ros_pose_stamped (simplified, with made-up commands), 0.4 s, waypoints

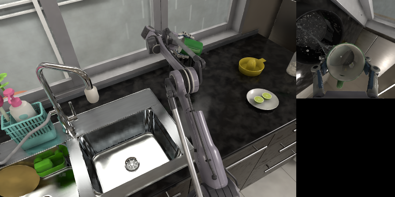R 621 -316 1035, -6 -84 -54, 36 -52 77, 78. Camera -123 222 1616, 65 -27 -71, -44 -90 -6
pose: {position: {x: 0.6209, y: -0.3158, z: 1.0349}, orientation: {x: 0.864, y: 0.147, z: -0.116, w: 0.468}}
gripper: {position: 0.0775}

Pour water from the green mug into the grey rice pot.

pose: {position: {x: 0.6233, y: -0.3129, z: 1.0325}, orientation: {x: 0.847, y: 0.150, z: -0.134, w: 0.492}}
gripper: {position: 0.0677}
